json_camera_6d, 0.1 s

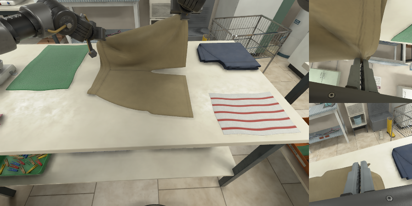R 115 -383 618, 1 -34 94, 100 1 -1, 4. L -264 -317 707, 1 -27 96, -100 -8 -1, 4. Base. Head -5 48. Camera 1351, 0 -67 -74
{"right": {"position": [0.115, -0.383, 0.618], "rotation": [0.010, -0.940, -0.342, 1.000, 0.013, -0.007], "gripper": 0.004}, "left": {"position": [-0.264, -0.317, 0.707], "rotation": [-0.075, 0.960, 0.269, -0.997, -0.075, -0.009], "gripper": 0.004}, "base": [0.000, 0.000, 0.000], "head": [-0.087, 0.837]}

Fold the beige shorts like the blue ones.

{"right": {"position": [0.115, -0.383, 0.617], "rotation": [0.010, -0.939, -0.342, 1.000, 0.013, -0.007], "gripper": 0.005}, "left": {"position": [-0.264, -0.317, 0.707], "rotation": [-0.075, 0.960, 0.269, -0.997, -0.075, -0.010], "gripper": 0.006}, "base": [0.000, 0.000, 0.000], "head": [-0.088, 0.836]}
